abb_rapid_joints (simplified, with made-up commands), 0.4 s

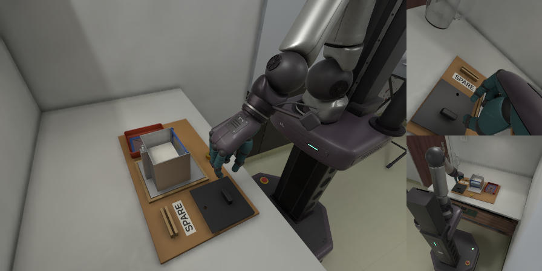R joints 25 6 38 133 -65 14 74, 435 64 871, 0 -1 -100, 100 -4 0, 13, tips 15 27 125, 15 67 126, 6 44 74, -10 40 66, -21 39 59. Torso joints 574. Camera 658 313 1240, -40 -66 -63, -87 50 3
MoveAbsJ [24.8,6.3,38.0,132.6,-64.8,14.0,74.2], v10, fine, tool0;
g_MoveTo 13.3;
Set_thumb [14.8,26.9,124.6];
Set_index [15.4,66.9,125.7];
Set_middle [6.4,43.6,74.4];
Set_ring [-10.1,40.1,66.0];
Set_little [-21.1,39.0,59.4];
Set_torso [573.8];

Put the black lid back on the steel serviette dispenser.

MoveAbsJ [19.3,17.9,35.3,135.0,-110.3,19.5,119.0], v150, fine, tool0;
g_MoveTo 13.0;
Set_thumb [14.9,26.8,124.6];
Set_index [15.3,67.2,125.7];
Set_middle [6.3,43.5,74.1];
Set_ring [-10.2,40.2,65.9];
Set_little [-21.6,38.8,59.7];
